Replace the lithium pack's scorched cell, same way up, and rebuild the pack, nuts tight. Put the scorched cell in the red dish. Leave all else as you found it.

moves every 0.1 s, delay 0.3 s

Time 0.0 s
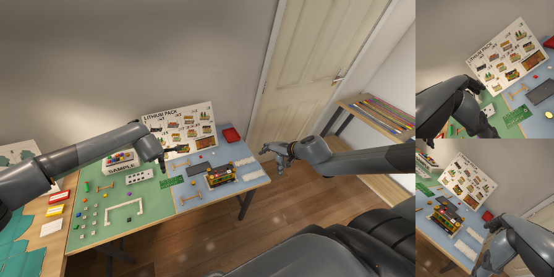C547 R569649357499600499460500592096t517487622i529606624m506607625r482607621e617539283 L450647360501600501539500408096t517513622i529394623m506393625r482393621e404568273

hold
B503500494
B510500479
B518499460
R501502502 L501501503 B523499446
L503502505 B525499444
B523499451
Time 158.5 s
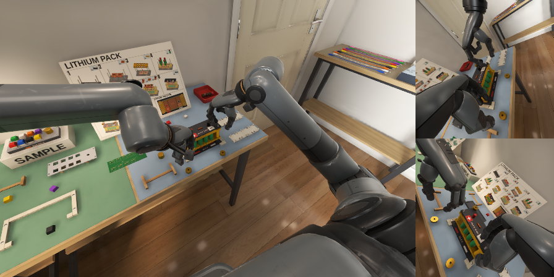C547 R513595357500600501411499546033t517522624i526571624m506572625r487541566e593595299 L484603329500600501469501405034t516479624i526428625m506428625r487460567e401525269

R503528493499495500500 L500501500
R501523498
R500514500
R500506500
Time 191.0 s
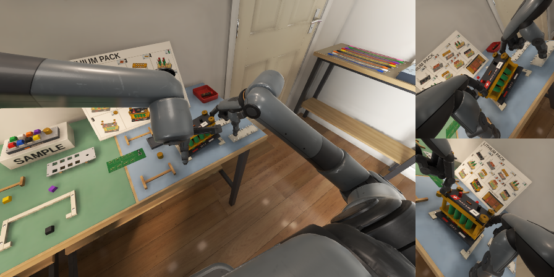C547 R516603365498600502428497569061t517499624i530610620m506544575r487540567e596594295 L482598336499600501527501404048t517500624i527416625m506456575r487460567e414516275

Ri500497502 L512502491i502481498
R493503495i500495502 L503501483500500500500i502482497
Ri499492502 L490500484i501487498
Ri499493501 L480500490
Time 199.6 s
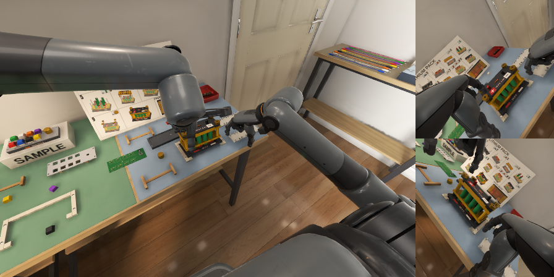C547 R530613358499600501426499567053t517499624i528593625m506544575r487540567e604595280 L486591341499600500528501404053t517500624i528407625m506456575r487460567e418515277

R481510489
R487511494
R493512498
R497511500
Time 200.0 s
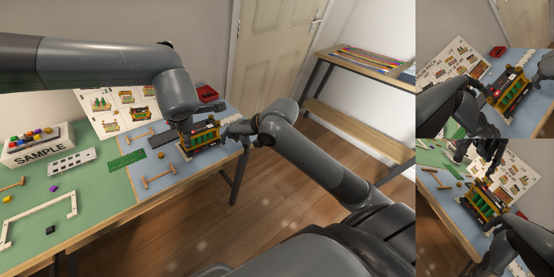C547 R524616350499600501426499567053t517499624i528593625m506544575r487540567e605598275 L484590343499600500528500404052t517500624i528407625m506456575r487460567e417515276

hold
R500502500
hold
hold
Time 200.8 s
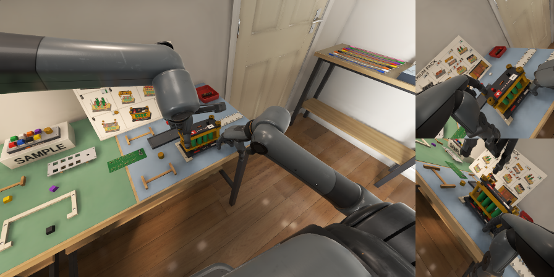C547 R521621349499600500426499567053t517499624i528593625m506544575r487540567e603599275 L484590343499600500528501404052t517500624i528407625m506456575r487460567e417516276

hold
R500499499
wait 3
R499500501
R498499503
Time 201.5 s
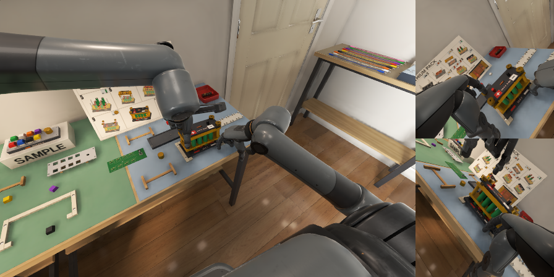C547 R521620349499600500426499567053t517499624i528593625m506544575r487540567e603599275 L484590343499600500528501404052t517500624i528407625m506456575r487460567e417516276

R497499504
R497499504
R497500504
R498500504
R497500505
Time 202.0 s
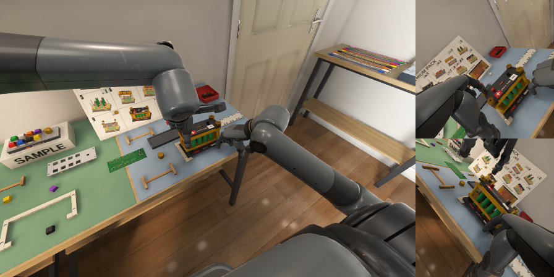C547 R521620350499600500426499567053t517499624i528593625m506544575r487540567e603599276 L484590343499600500528501404052t517500624i528407625m506456575r487460567e417516276

R497500505
R498500504i500503500
hold
hold
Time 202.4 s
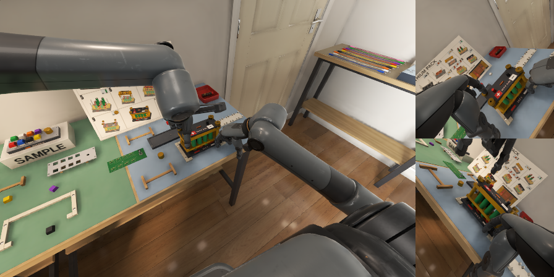C547 R520620352499600500426499567052t517499624i528591625m506544575r487540567e602600278 L484590343499600500528501404052t517500624i528407625m506456575r487460567e417516276

Ri501505500
R499500501i501506499
hold
Ri501507499
R499500502i501507499
R498500502i501508499
R498500503i501509498
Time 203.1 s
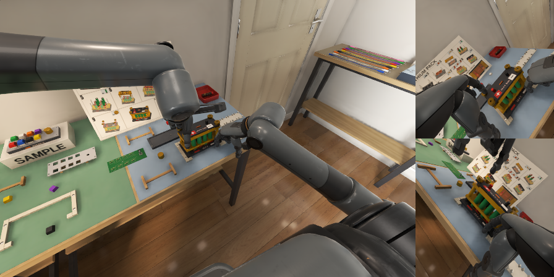C547 R519620352499600500426499567052t517499624i527590626m506544575r487540567e601600279 L484590343499600500528501404052t517500624i528407625m506456575r487460567e417516276

hold
Ri501511498
Ri501512498
Ri501513498
Ri501514498
hold
Ri502514497
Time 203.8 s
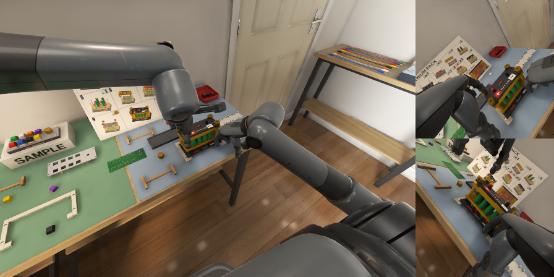C547 R519620353499600500425499567051t517499624i527589625m506544575r487540567e601600280 L484590343499600500528501404052t517500624i528407625m506456575r487460567e417516276

hold
Ri502514497
hold
R499499501i502515497
R502498496
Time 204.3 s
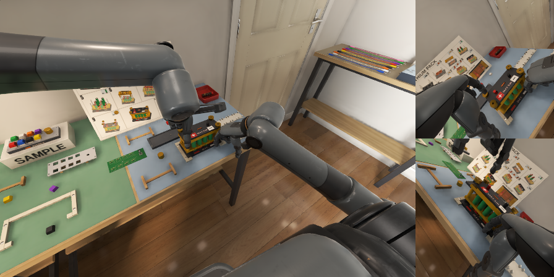C547 R519620353499600500425499567052t517499624i528591625m506544575r487540567e601600280 L484590343499600500528501404052t517500624i528407625m506456575r487460567e417516276

R503495493
R503489493
R503480495i500498501
R502468497i499490503
R501458500i499489503
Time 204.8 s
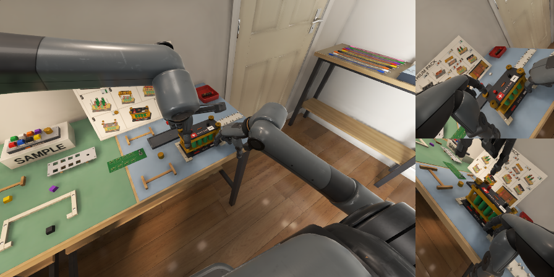C547 R520619351499600500426499567057t517499624i529602623m506544575r487540567e602599278 L484590343499600500528501404052t517500624i528407625m506456575r487460567e417516276

R500454502
R497458508
R491471521i500498500
R488484530
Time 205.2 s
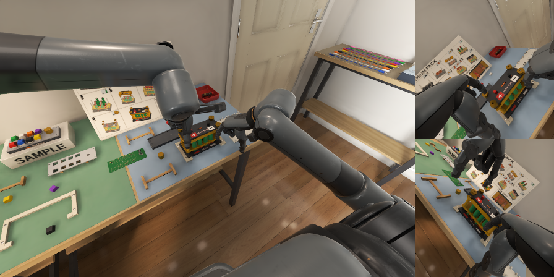C547 R521606350499600501426499567055t517500624i528597625m506544575r487540567e603596282 L484590343499600500528501404052t517500624i528407625m506456575r487460567e417516276

R489494529
R492499520
R496500510
R499500503
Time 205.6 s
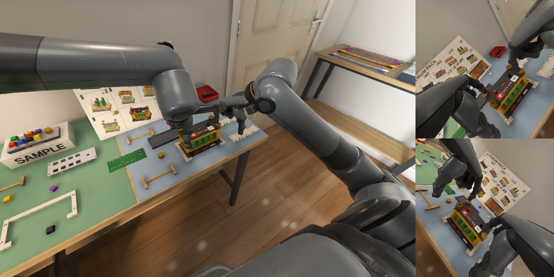C547 R518593358500600500426499567053t517499624i528593625m506544575r487540567e599591296 L484590343499600500528501404052t517500624i528407625m506456575r487460567e417516276

hold
hold
hold
hold
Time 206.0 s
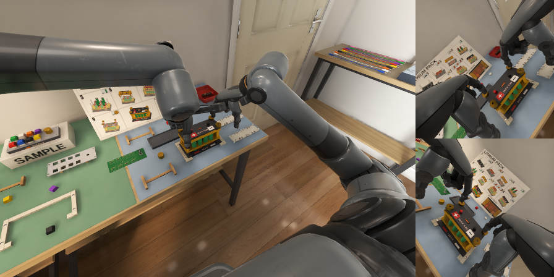C547 R516593363500600500426500567053t517499624i528592625m506544575r487540567e597589300 L484590343499600500528501404052t517500624i528407625m506456575r487460567e417516276

hold
R492500499500492500500
R484501498500484500500
R482502498500481500500
R484505498500483500500
R489512498500489501500
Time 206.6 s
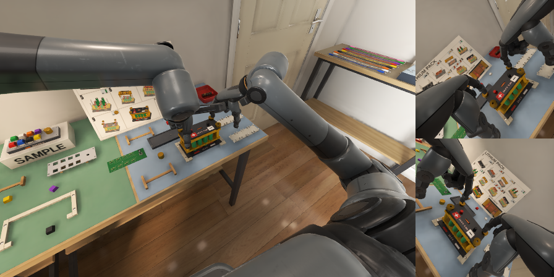C547 R515593363499600500423499564053t517499624i528592625m506544575r487540567e596589301 L484590343499600500528501404052t517500624i528407625m506456575r487460567e417516276

R495518499
R500518500500499500500
R501514500
R500512500
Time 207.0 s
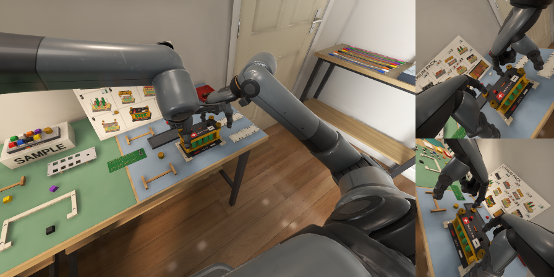C547 R508596362499600500410499544053t517499624i528592625m506544575r487540567e593589304 L484591343499600500528501404052t517500624i528407625m506456575r487460567e417516276

R500512499
R500512500i500501500
R500512500
hold
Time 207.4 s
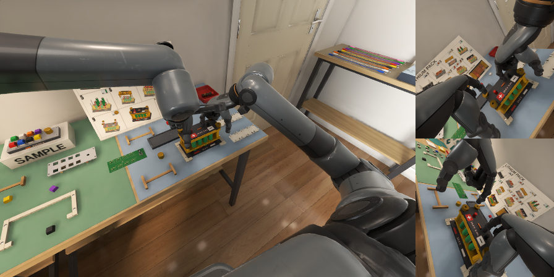C547 R508601363498600501410498543053t517499624i528592625m506544575r487540567e593591302 L484590343499600500528501404052t517500624i528407625m506456575r487460567e417516277

hold
R499511500
hold
hold
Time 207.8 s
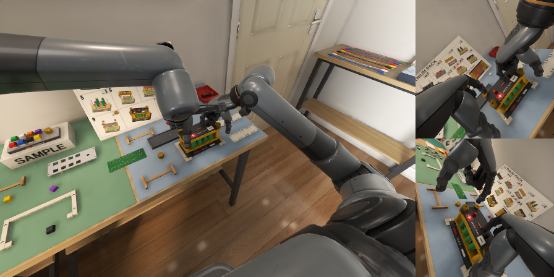C547 R508601363496600502410495543053t517499624i528593625m506544575r487540567e594592301 L484590343499600500528501404052t517500624i528407625m506456575r487460567e417516277

L498512503500500499500
L496523503
L494524501500500499500
Ri500499500 L496518498
L507509494
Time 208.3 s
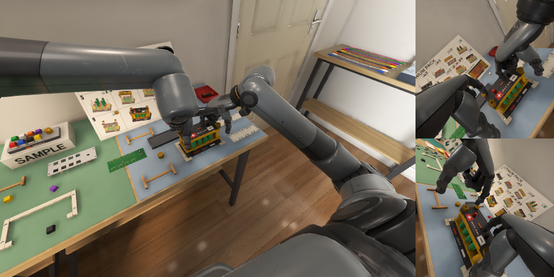C547 R507601363495600502410495543053t517499624i528593625m506544575r487540567e593592301 L484594344499600501528501404052t517500624i528407625m506456575r487460567e416516277

L517504491
L515501485e509493501
L506501480
L491501483500500500500i500505501
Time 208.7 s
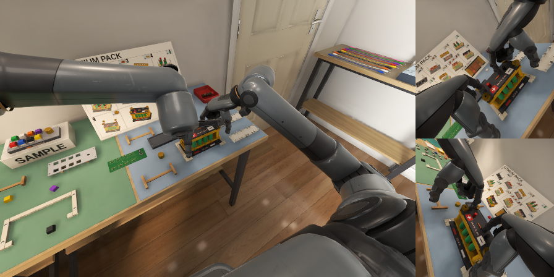C547 R508601363496600502410495543053t517499624i528592625m506544575r487540567e594592301 L485600341500600501528501404053t517500624i528406625m506456575r487460567e417519279

L479501490
L474501503i500503501
L481501515
L495501521i500498500
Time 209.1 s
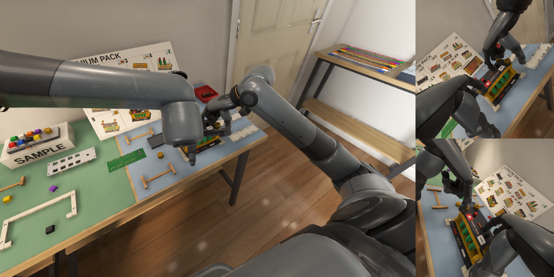C547 R507601363495600502410495543054t517499624i528594624m506544575r487540567e593592301 L486599334500600502527502404052t517500624i528409625m506456575r487460567e417517278

L508501521i500498499
Ri500500501 L518501512i500497499
L522501500i500498499
L516500488
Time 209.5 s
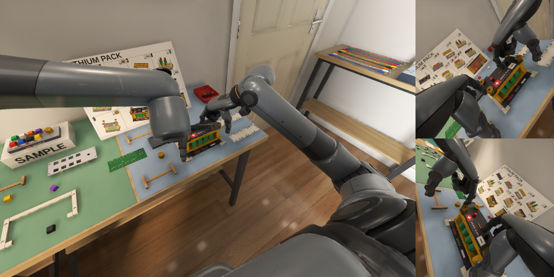C547 R508601363496600502410495543053t517499624i528592625m506544575r487540567e594592301 L481600340500600501528501404051t517500624i528410626m506456575r487460567e414517276

Ri500501500 L505500481
L491501482i500505501
L480502488i499506501
L473502502i500505501
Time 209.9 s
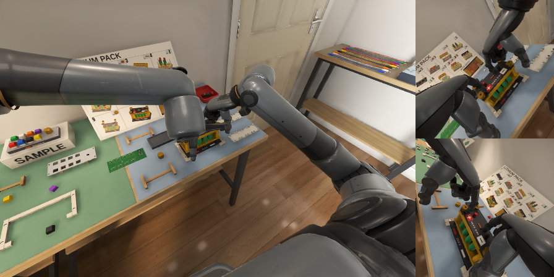C547 R507601363495600502410495542053t517499624i528593625m506544575r487540567e593592301 L488599338500600501528501404055t517500624i528402624m506456575r487460567e419518279

R497510501i500497501 L478502515
L494502521
L508501521i500498500
R502512499 L518501511i500498500
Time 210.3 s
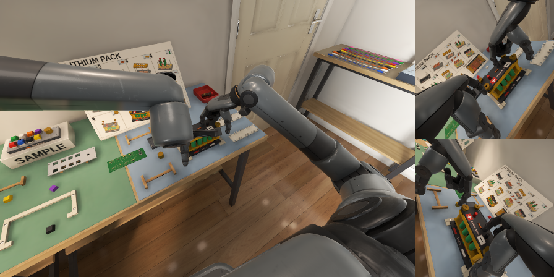C546 R508601363496600502410495543053t517499624i528593625m506544575r487540567e594592301 L481599335500600502527502404050t517500624i527411625m506456575r487460567e414517276

L523501500i500498500
Ri500501500 L516501488i500501500
L505501480i500504500
R499511500i500500499 L491501482
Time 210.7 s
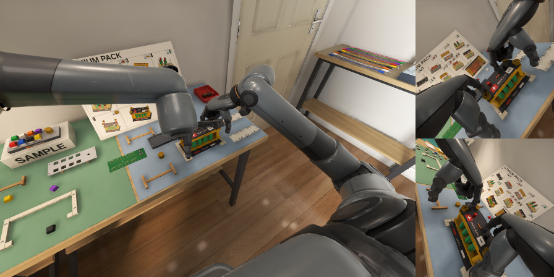C547 R508601363495600502410495543053t517499624i528592626m506544575r487540567e594592301 L485600341500600501528501404054t517500624i528404625m506456575r487460567e417519278

L480501489i499507501
Ri500498500 L474502503i500504501
R498510501i500497501 L479502514
Ri500498501 L494501521
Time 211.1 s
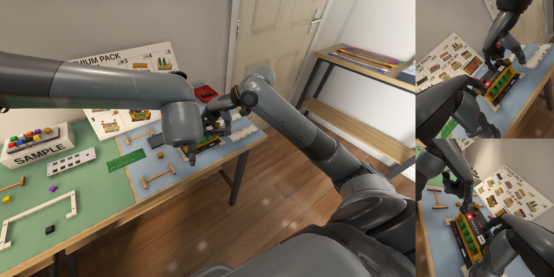C547 R507601363495600502410495542054t517499624i528595624m506544575r487540567e593592301 L486599334500600502526502404052t517500624i528408625m506456575r487460567e417517278

L509501521i500497500
L518501511
L522501499i500498500
L516501488e510494502
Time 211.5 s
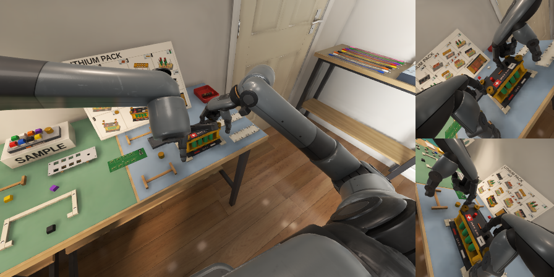C547 R508601363496600502410495543053t517499624i528592625m506544575r487540567e594592301 L481600340500600501528501404051t517500624i528409625m506456575r487460567e414518276

L506501481i500504500
L491501482
L479501488i499507501
L474502502i500504500
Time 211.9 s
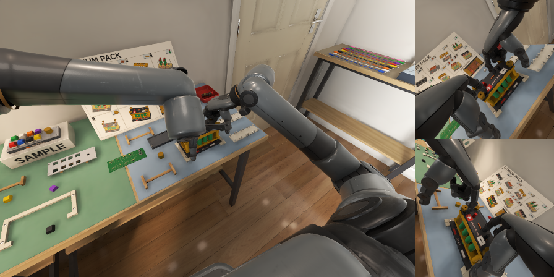C547 R507601363495600502410495542053t517499624i528593625m506544575r487540567e593592301 L488599338500600502528501404055t517500624i528402624m506456575r487460567e419518279

L479503514
Ri500498501 L494502521i500498500
L507500522i500497500
L508495516
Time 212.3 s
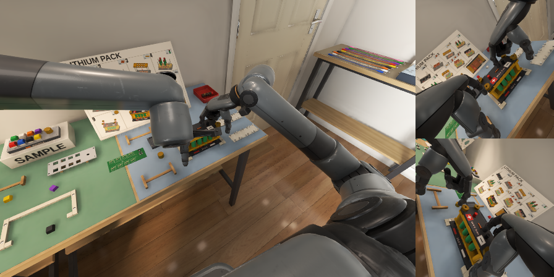C546 R508601363496600502410495543053t517499624i528593625m506544575r487540567e594592302 L482599335500600502527502404050t517500624i527411625m506456575r487460567e414516276

L502492510i500499500
L498494505
Ri500499500
Ri500500501
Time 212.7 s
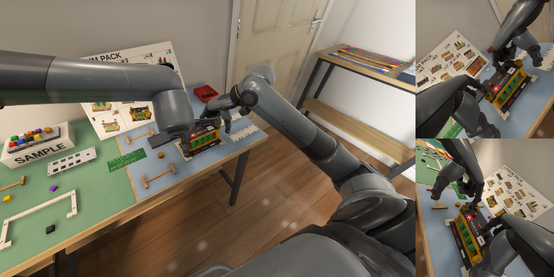C547 R507601363495600502410495543053t517499624i528593625m506544575r487540567e593592301 L482598342500600501528501404052t517500624i528408625m506456575r487460567e415518277

Ri500501500
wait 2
R500511500
hold
L499501502
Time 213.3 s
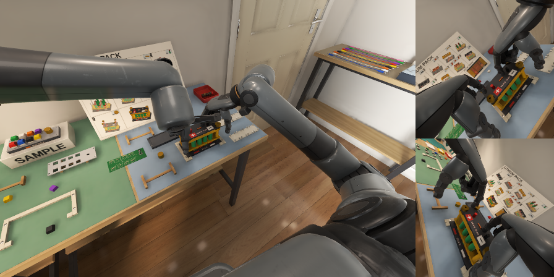C547 R507601363495600502410495543053t517499624i528593625m506544575r487540567e593592301 L482597343500600501528501404053t517500624i528407625m506456575r487460567e416517277

Ri500499500
L499502503
L498503504
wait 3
L500505501
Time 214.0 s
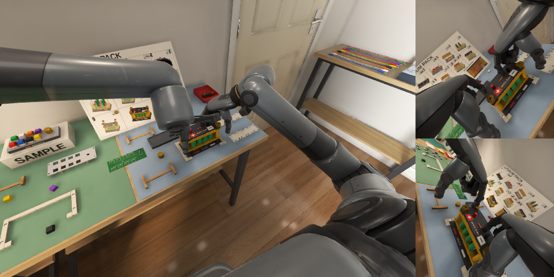C547 R507601363496600502410495543053t517499624i528593625m506544575r487540567e594592301 L482597343500600501528501404053t517500624i528407625m506456575r487460567e416518277

L498509501
Ri500498501 L488508502
L479504505
L479502513
L486502521
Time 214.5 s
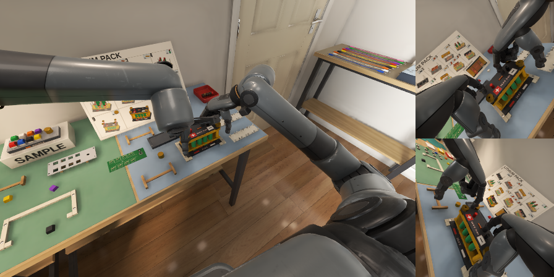C547 R507601363496600502410495543053t517499624i528593625m506544575r487540567e594592301 L481599343500600501528501404053t517500624i528407625m506456575r487460567e415518277

Ri500498500 L501501522i501495499
L514501518i501494499
L520501506
L520501494
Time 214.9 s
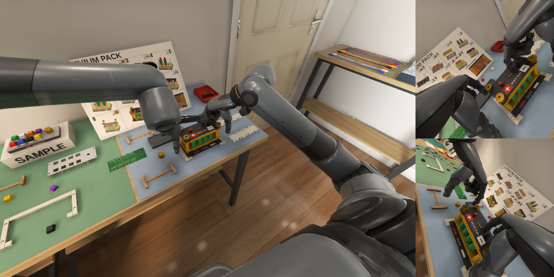C546 R508601363496600502410495543053t517499624i528593625m506544575r487540567e594592302 L474600348500600501528501404050t517500624i527411625m506456575r487460567e412520276

L510501484
L498501481i500503501
L485501487i500504501
L475502496i500506501
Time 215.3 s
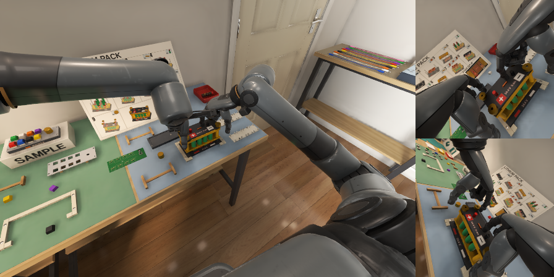C547 R507601363495600502410495543053t517499624i528593625m506544575r487540567e593592301 L481600350500600501528501404055t517500624i528403624m506456575r487460567e417521279

R498510501 L474502510
Ri500495501 L484502520
L500502523i501494500
R502511500 L514502519i501493500
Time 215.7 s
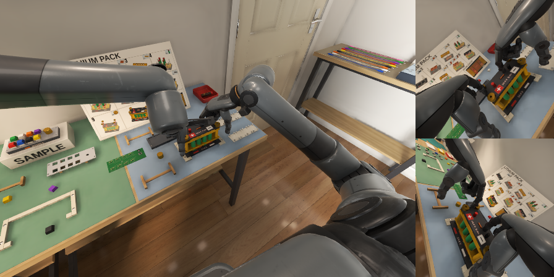C546 R507601363495600502410495543054t517499624i528595625m506544575r487540567e593592301 L477600344500600502527502404051t517500624i527410625m506456575r487460567e412519276

L521501507
Ri500500501 L520501494i500499500
L510500485i500502500e502492498
R500511500 L497501481e494491493
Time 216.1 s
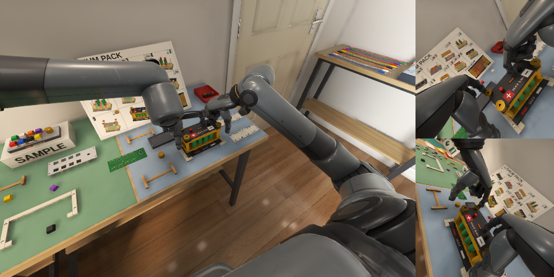C547 R507601363496600502410495543052t517499624i528591625m506544575r487540567e594592301 L477600351500600501528501404053t517500624i528406625m506456575r487460567e415521278

Ri500498500 L484501487i500504500e486494490
L475502497i500504500e484498490
L476502510
R498511501i500496500 L485502520
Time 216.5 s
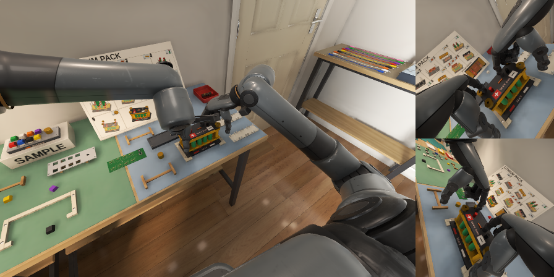C547 R507601363495600502410495542053t517499624i528594626m506544575r487540567e593592301 L482600345500600502527502404054t517500624i528404625m506456575r487460567e416519278

R500511500 L500502523
L514502519i501494499
L521501507i501496499
Ri500500501 L521500494i500499500
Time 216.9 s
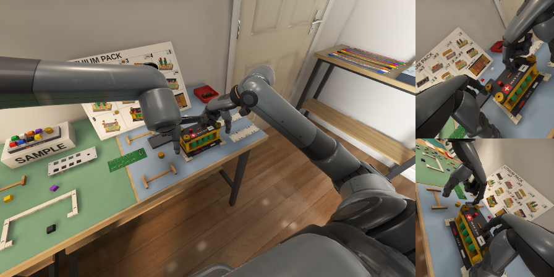C546 R508601363496600502410495543052t517499624i528592625m506544575r487540567e594592302 L475600347500600501528501404050t517500624i527412625m506456575r487460567e412520276

L510501485
L498501481i500504501
L484501488
L475502497i500504501
